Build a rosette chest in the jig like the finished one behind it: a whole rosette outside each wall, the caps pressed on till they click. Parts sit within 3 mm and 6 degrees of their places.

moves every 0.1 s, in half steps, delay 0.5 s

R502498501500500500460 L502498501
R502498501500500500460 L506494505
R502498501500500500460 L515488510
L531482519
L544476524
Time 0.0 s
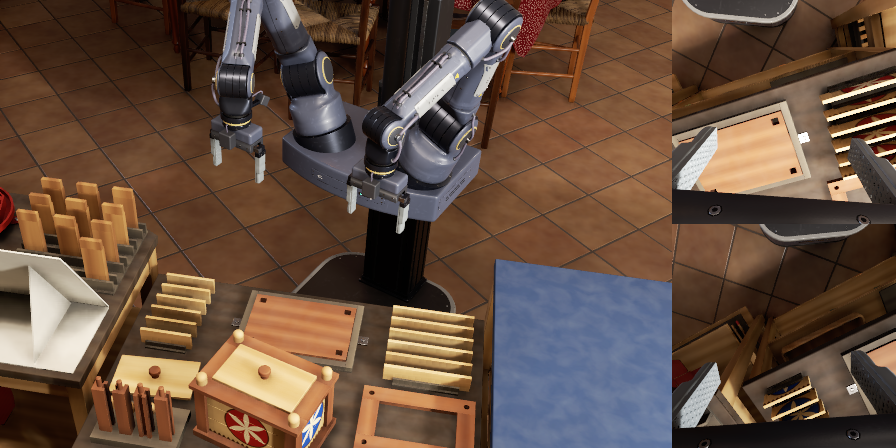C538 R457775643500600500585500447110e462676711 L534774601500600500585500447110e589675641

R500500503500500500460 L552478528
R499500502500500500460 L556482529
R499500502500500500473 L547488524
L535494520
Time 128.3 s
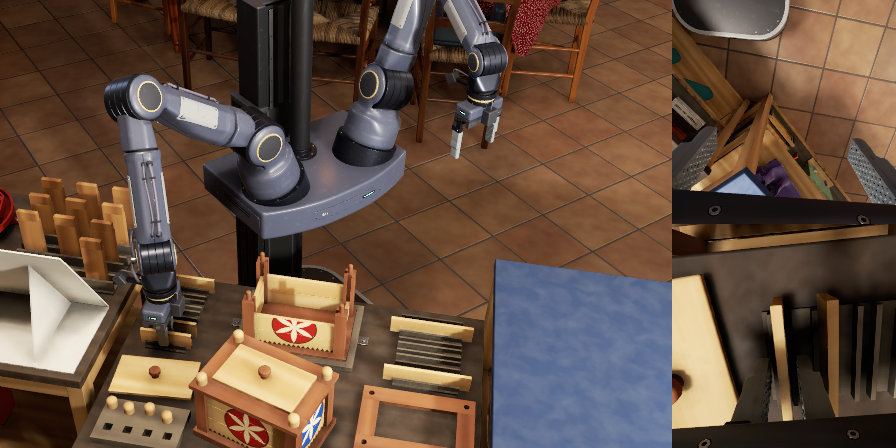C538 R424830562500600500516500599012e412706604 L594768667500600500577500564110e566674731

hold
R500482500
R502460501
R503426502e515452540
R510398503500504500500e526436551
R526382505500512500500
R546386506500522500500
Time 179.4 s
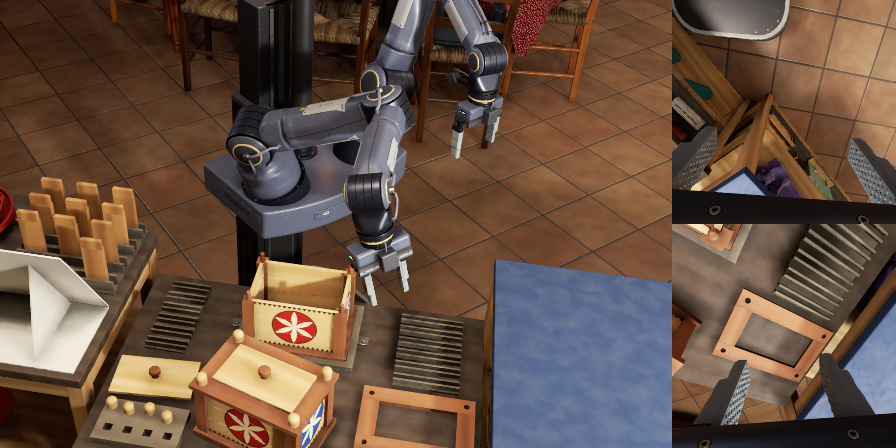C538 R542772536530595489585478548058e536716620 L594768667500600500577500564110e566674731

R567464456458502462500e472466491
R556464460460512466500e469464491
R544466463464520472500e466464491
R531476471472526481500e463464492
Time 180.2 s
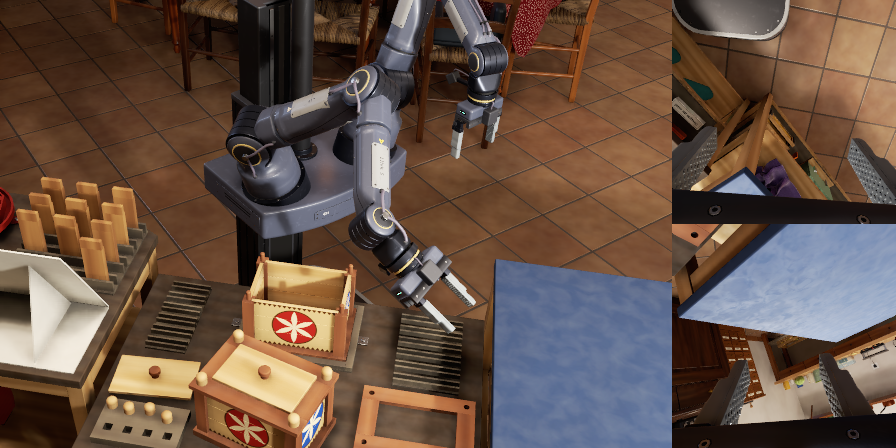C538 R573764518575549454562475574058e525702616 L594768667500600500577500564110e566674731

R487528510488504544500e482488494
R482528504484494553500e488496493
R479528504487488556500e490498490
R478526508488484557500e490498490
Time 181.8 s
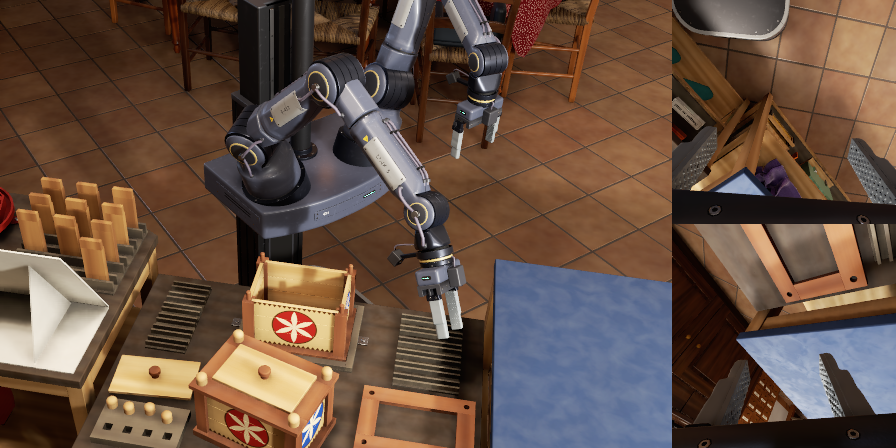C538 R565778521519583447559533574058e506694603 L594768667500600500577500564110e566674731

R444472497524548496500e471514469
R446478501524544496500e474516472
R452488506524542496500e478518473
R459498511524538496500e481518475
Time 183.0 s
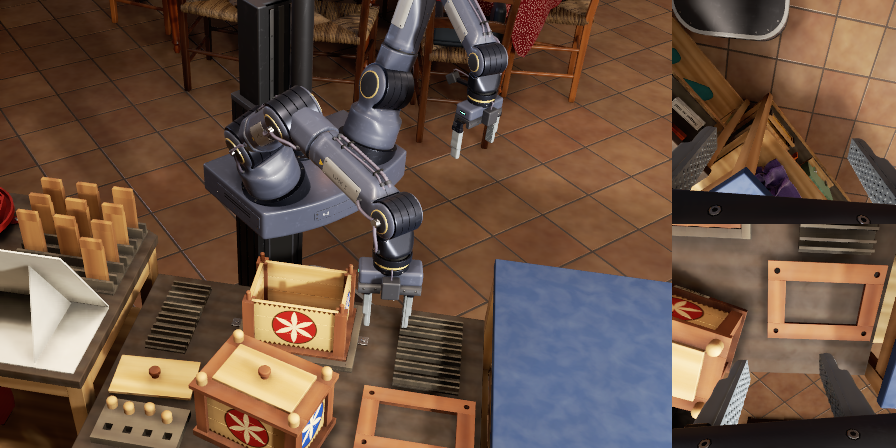C538 R534769519499600494600500492058e489702585 L594768667500600500577500564110e566674731

hold
hold
R499514502
R499534502
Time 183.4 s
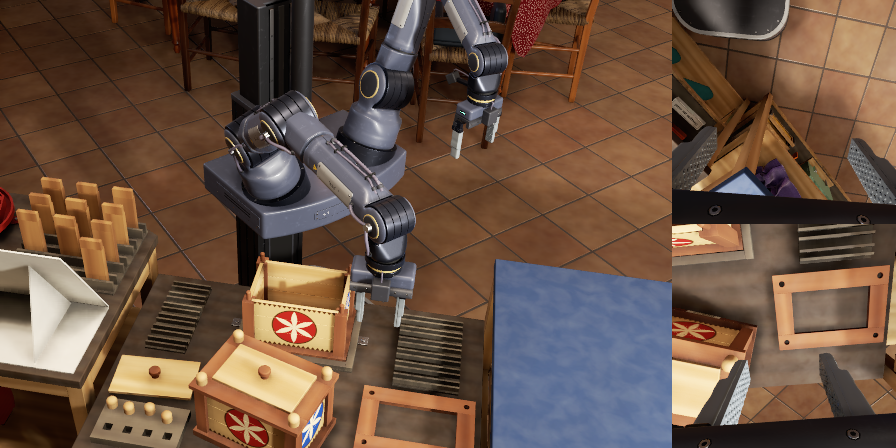C538 R532769520500600500599500484058e488703584 L594768667500600500577500564110e566674731

R499566502
R499594502500500497500
R499616502
R499620502
R499624502
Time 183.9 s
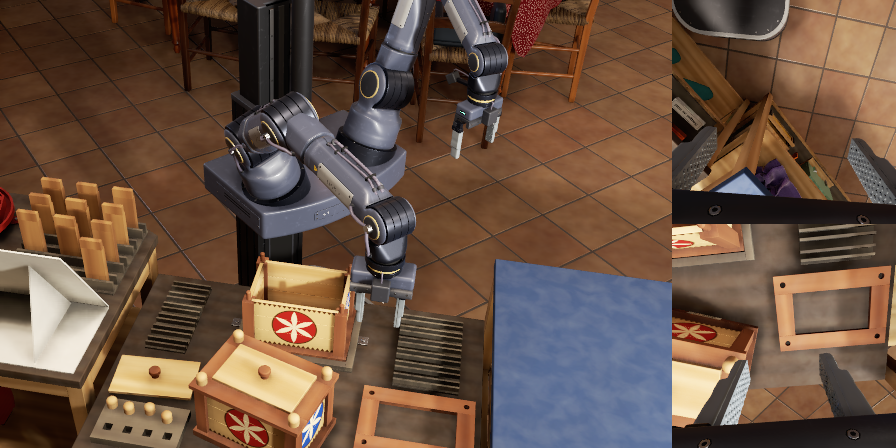C538 R532771520499600500599501484058e488704584 L594768667500600500577500564110e566674731

R499624502
R499612502
R500596503
R499566502
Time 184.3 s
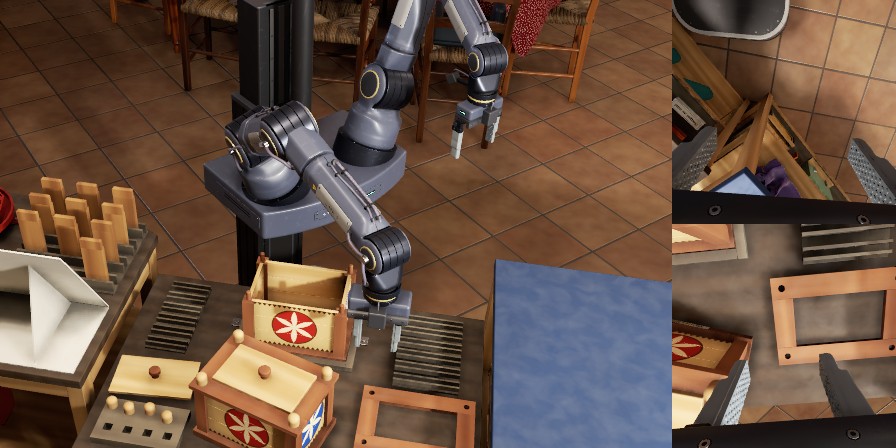C538 R532792520500600500599500484058e489710580 L594768667500600500577500564110e566674731

R499540502
R499518502
hold
hold
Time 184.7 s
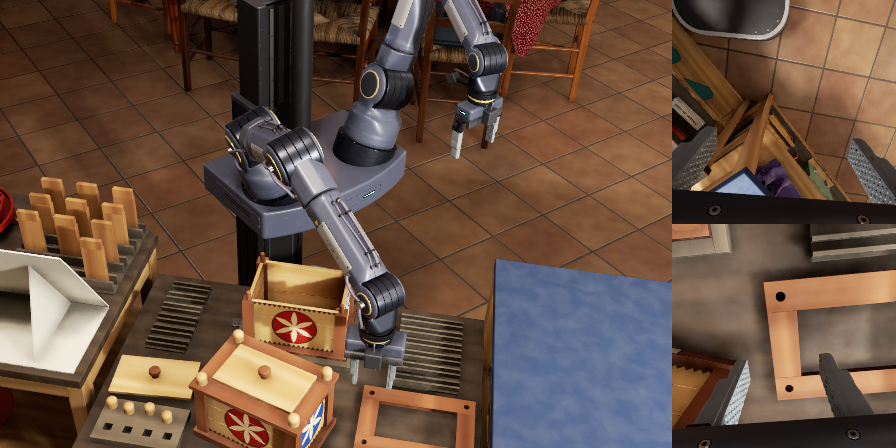C538 R532817520500600501599500484058e492722575 L594768667500600500577500564110e566674731

hold
hold
hold
R500496503
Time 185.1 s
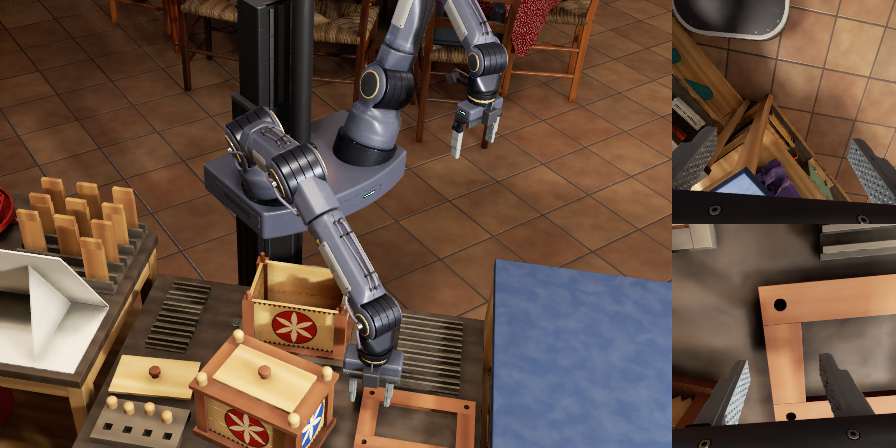C538 R532825520500600500599500484058e493725574 L594768667500600500577500564110e566674731

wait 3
R498512499
R500528497
R498538499
R499540502e500532490
R499530502
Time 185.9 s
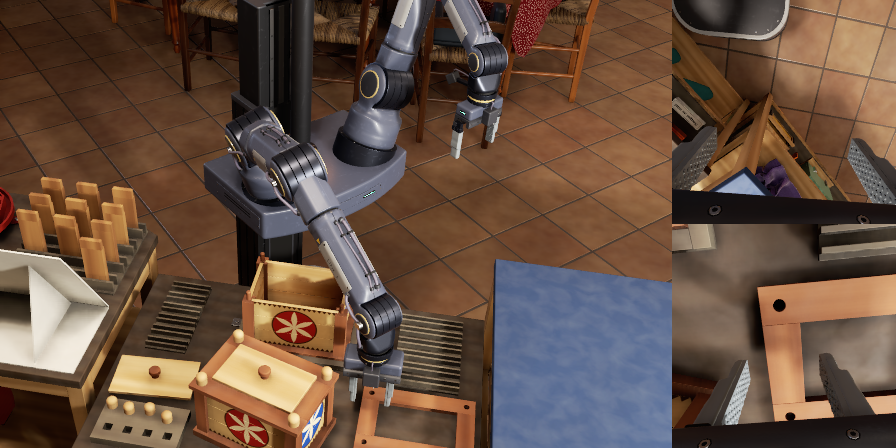C538 R532825520501600500599500484058e493725574 L594768667500600500577500564110e566674731

R500516500
R499506502
R499502502
hold
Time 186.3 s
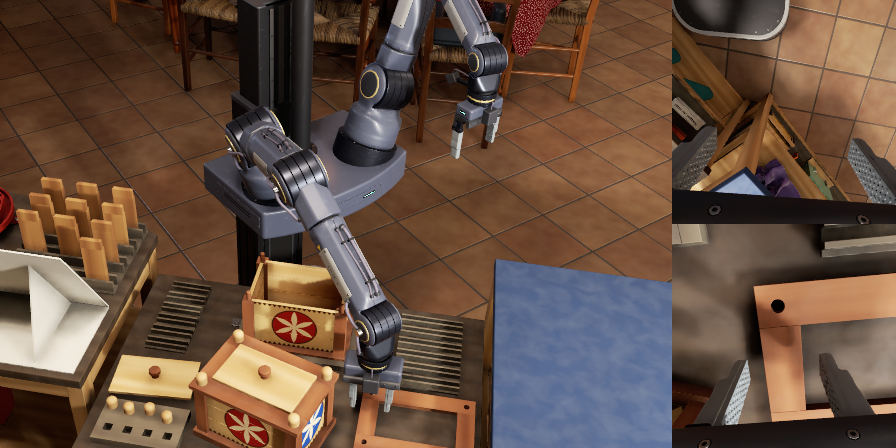C538 R532831520500600500599500484058e494730572 L594768667500600500577500564110e566674731

R499498502500498500460
R499498502500498500460
R499498502500500500460
R499498502500500500460
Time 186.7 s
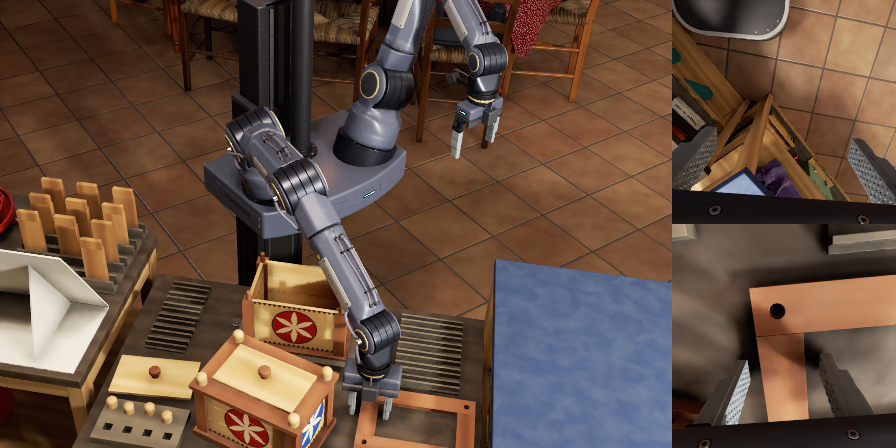C538 R532835520501600500599499484058e494732572 L594768667500600500577500564110e566674731

R499498502500500500463
hold
hold
hold
hold
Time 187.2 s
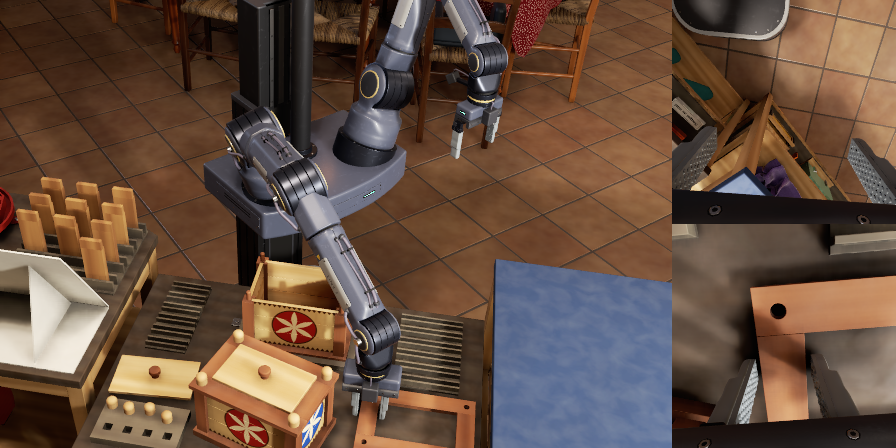C538 R532835520500600500599500485036e494732572 L594768667500600500577500564110e566674731

hold
R499484502
R499464502
R502430501498500499500
R502400501
R502380501
R496374505
R482382519
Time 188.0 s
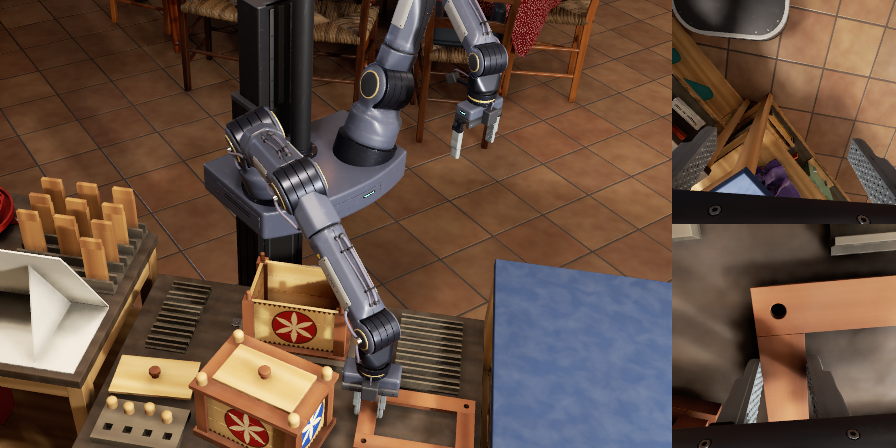C538 R532832520500600500599500485036e493730572 L594768667500600500577500564110e566674731

R464392536
R448406553
R437424568
R426440579
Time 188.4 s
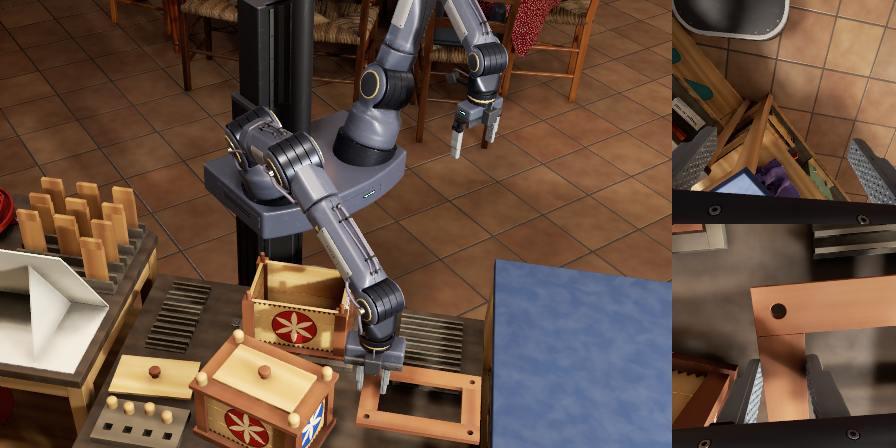C538 R532809520500600500599500485036e490716577 L594768667500600500577500564110e566674731

R419456587
R414472590
R412482593
R412486593
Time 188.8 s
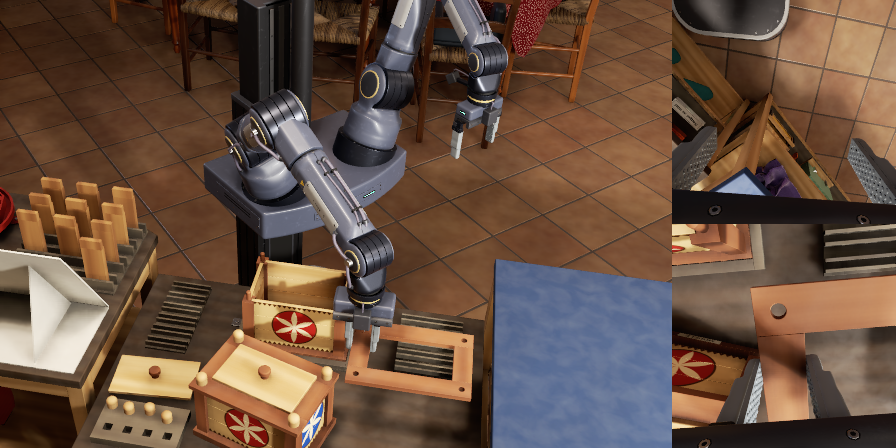C538 R523789530500600499599499485036e479697587 L594768667500600500577500564110e566674731

R412490593
R409494594
R412498593
R414506590
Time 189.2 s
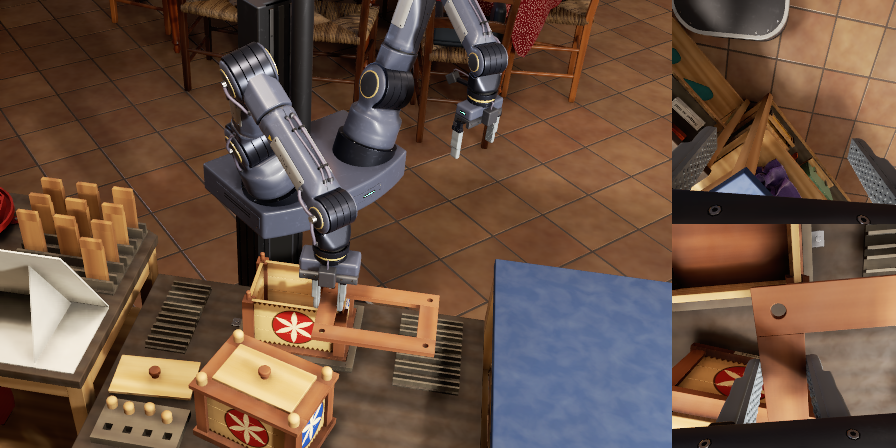C538 R505783548501600500599499485036e464683602 L594768667500600500577500564110e566674731

R417518587
R435532571
R453544550
R476542524
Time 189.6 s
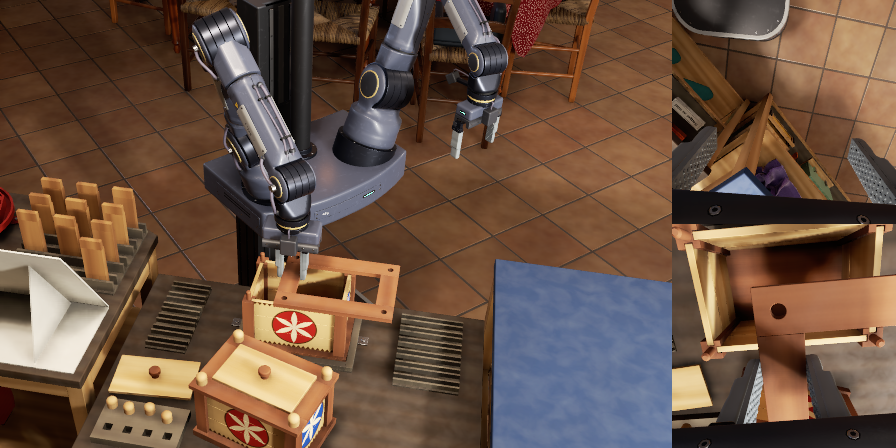C538 R487781568501600500599499485036e450676619 L594768667500600500577500564110e566674731

R491534508
R499518502
hold
hold
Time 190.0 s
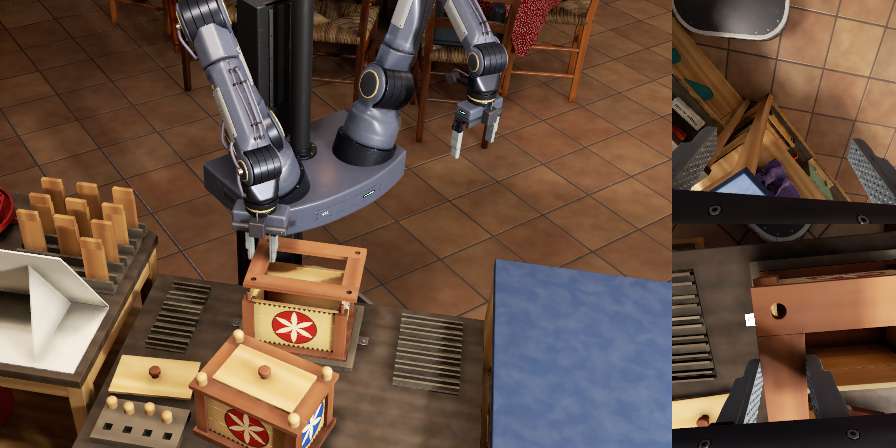C538 R473788582500600500599500485036e444674630 L594768667500600500577500564110e566674731

hold
R500500500
R500504500
R500508500
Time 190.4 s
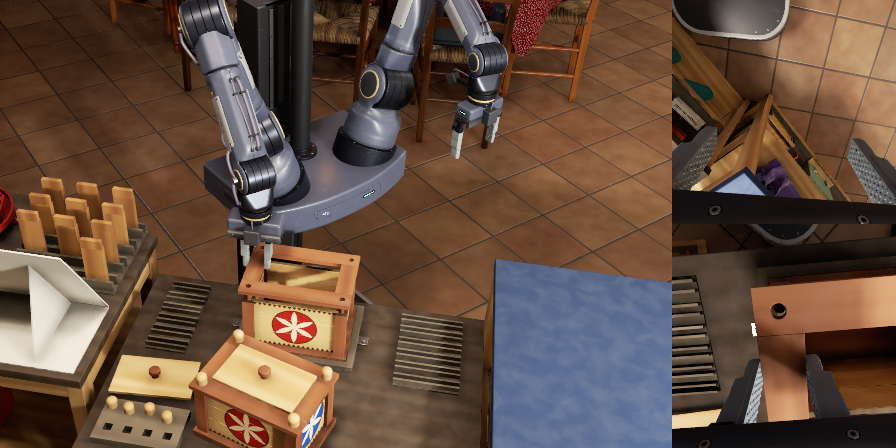C538 R472793583500600500599500485036e445674626 L594768667500600500577500564110e566674731

R502508501
R502508501
R499508502
R499508502
R499508502
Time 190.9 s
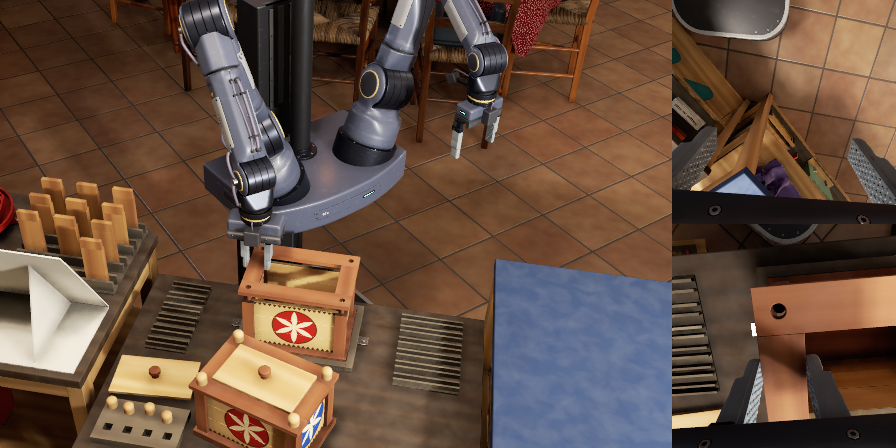C538 R472794583500600500599500485036e446674625 L594768667500600500577500564110e566674731

R500508500
R499508502
R500508503
R500508503
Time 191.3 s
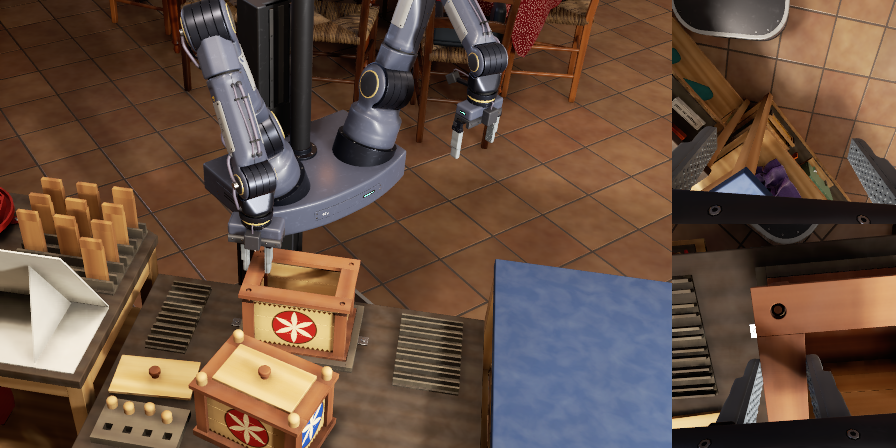C538 R472796583500600500599500485036e447675623 L594768667500600500577500564110e566674731

R500506500
hold
hold
R500498503
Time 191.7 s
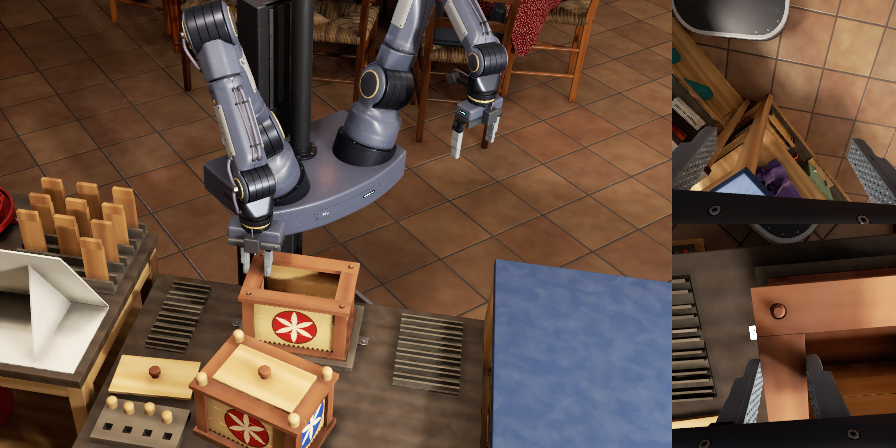C538 R472798583500600500599500485036e448675621 L594768667500600500577500564110e566674731

hold
R500500503500500500523
hold
hold
hold
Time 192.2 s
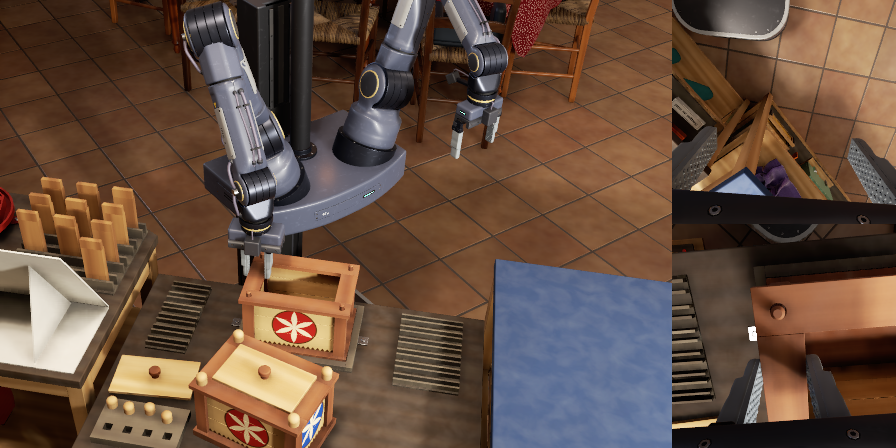C538 R472799583500600500599500485036e448676620 L594768667500600500577500564110e566674731

R499498502
hold
hold
hold
R499482502500500500478
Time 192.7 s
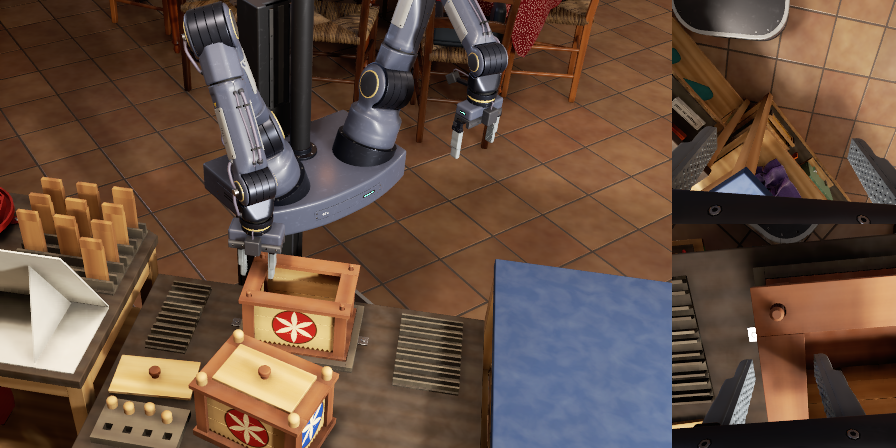C538 R472799583500600500599500485059e449676620 L594768667500600500577500564110e566674731

R498464499
R491446488498494499500
R481440475498486499500
R464456452500472500500
R449482429500462500500
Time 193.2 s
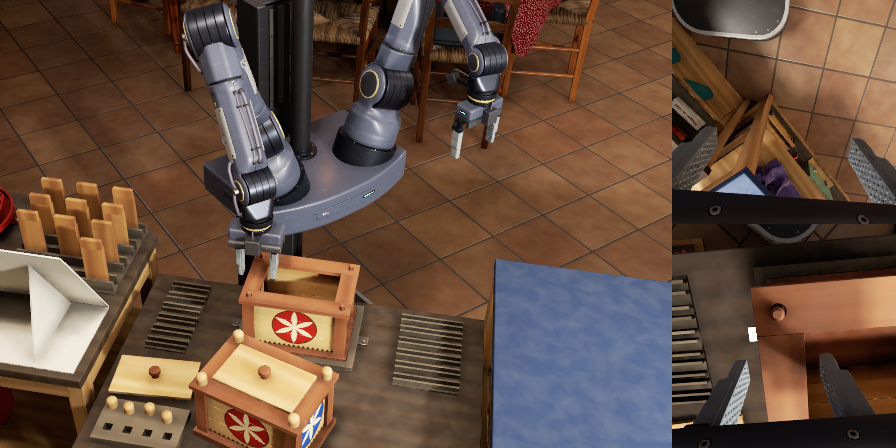C538 R472798583500600500599500485059e448675621 L594768667500600500577500564110e566674731

R438512414502454501500
R435530408500450500500
R433540407499448502500
R432546409497448500500e499544413
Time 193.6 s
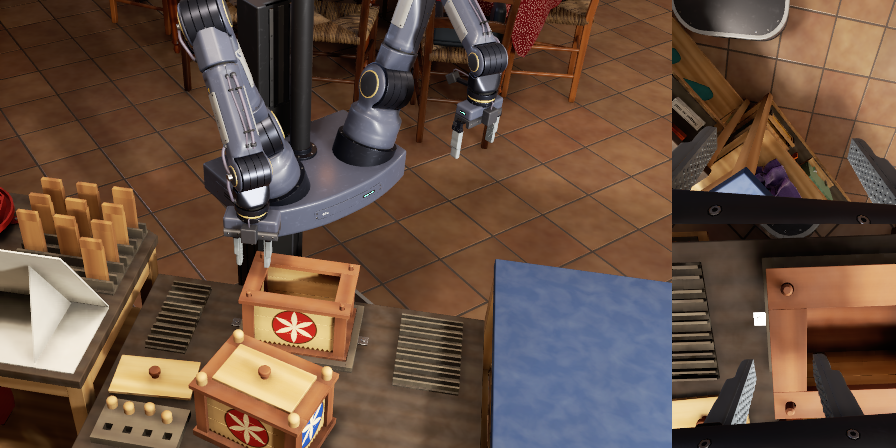C538 R468787577501600499600499495036e444674628 L594768667500600500577500564110e566674731

R435548411497450500500e487552416
R435550408500450500500
R436550407499448502500
R438548411497450500500
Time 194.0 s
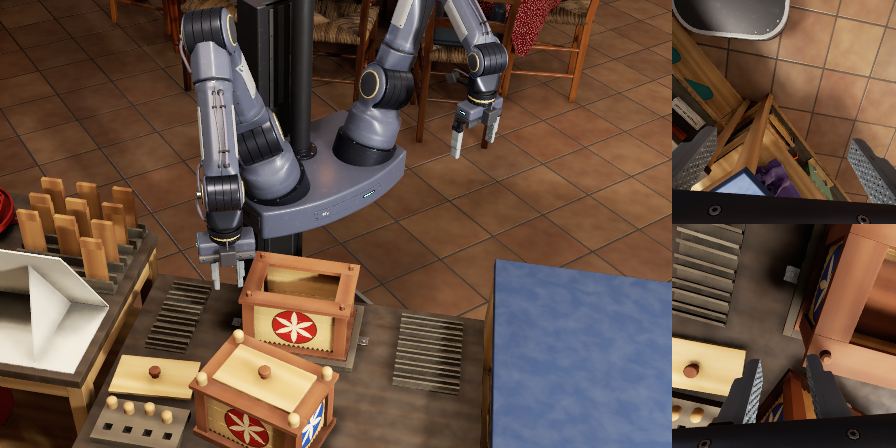C538 R455792558501600501595499530037e448678613 L594768667500600500577500564110e566674731

R438550411497450500500
R438552414498450499500
R445550421498456499500
R450548431499462502500
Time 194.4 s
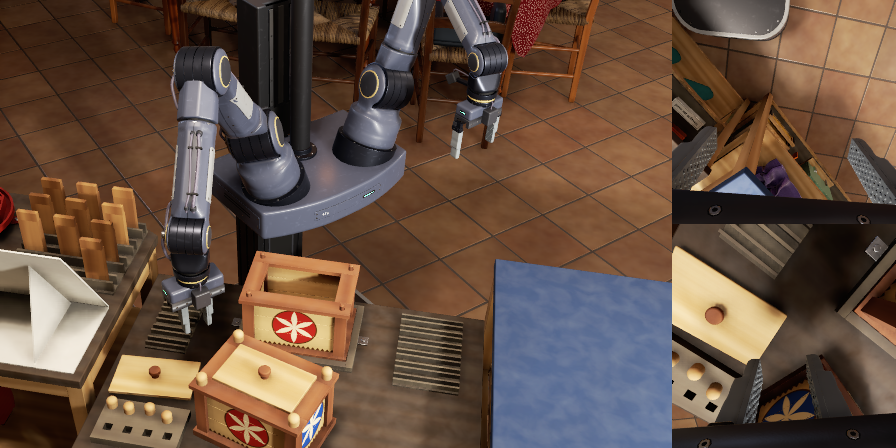C538 R441803539501600501579499562037e445691596 L594768666500600500577500564110e566674731

R467536454499472502500
R484524475497484500500
R493512489
hold
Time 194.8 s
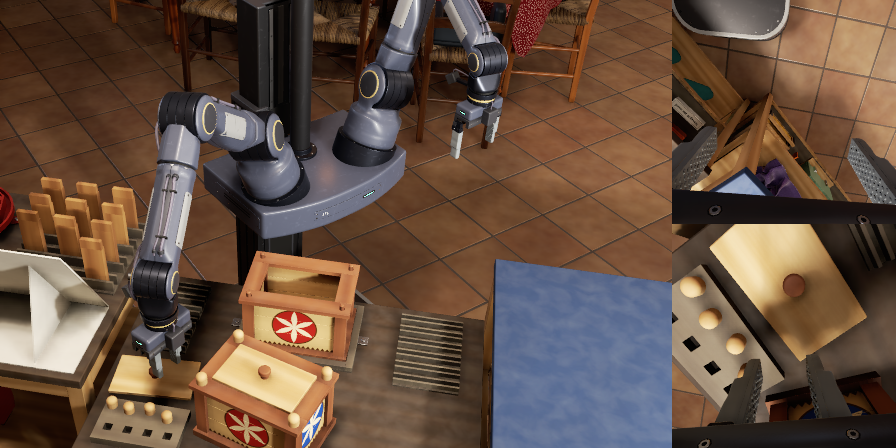C538 R428814521501600501553499585037e438709583 L594768666500600500577500564110e566674731

hold
hold
hold
hold
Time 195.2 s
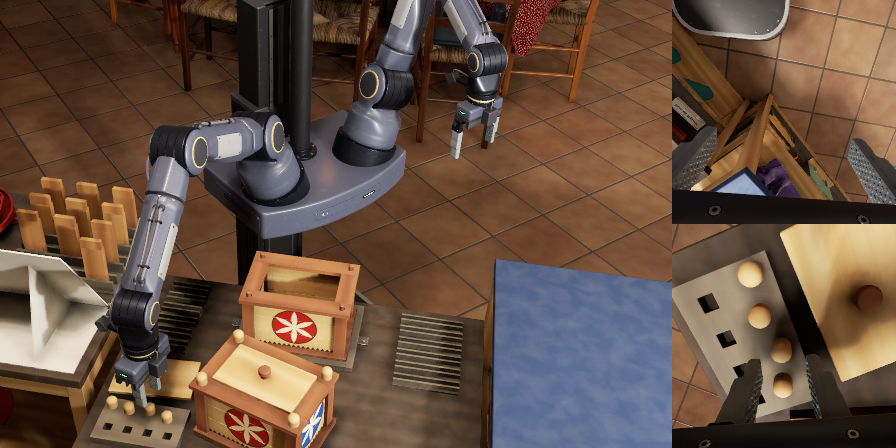C538 R423820514501600500541499591037e436719578 L594768666500600500577500564110e566674731

hold
R503496502
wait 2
R499498502
R499500502
R498512503
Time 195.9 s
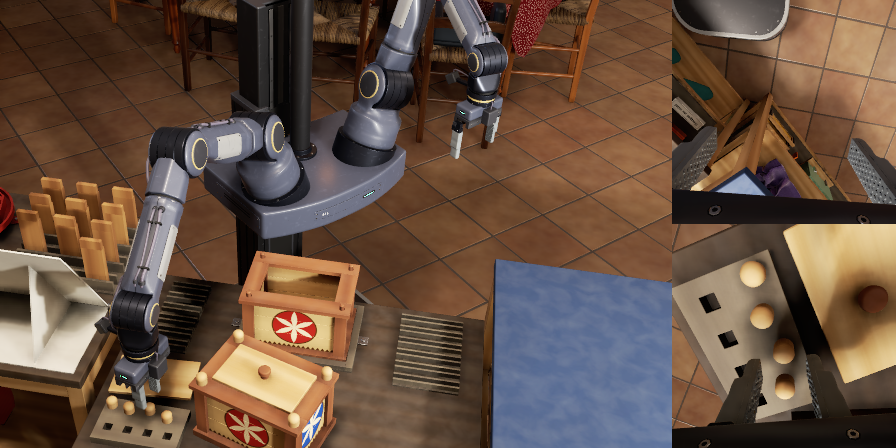C538 R424820514501600500541500591037e436718578 L594768666500600500577500564110e566674731

R498524503
R498534503
R500536503
R500526503
R500514503
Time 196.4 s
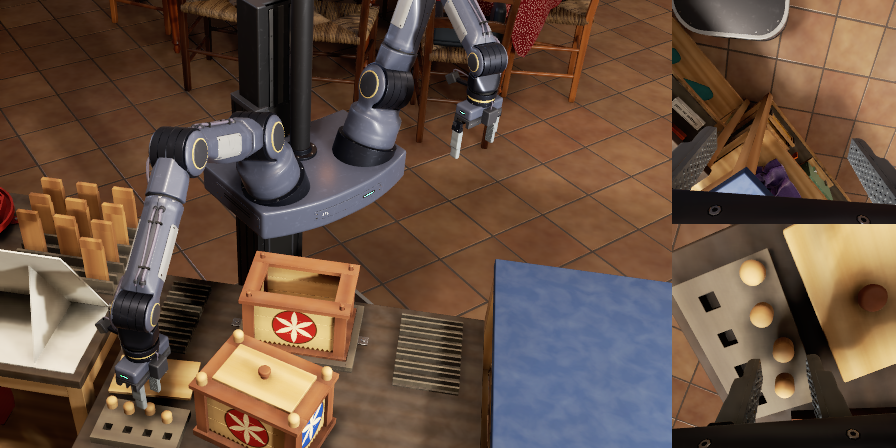C538 R424821514501600500541500591037e436719578 L594768666500600500577500564110e566674731

R499504502
hold
hold
R502498501500498500464
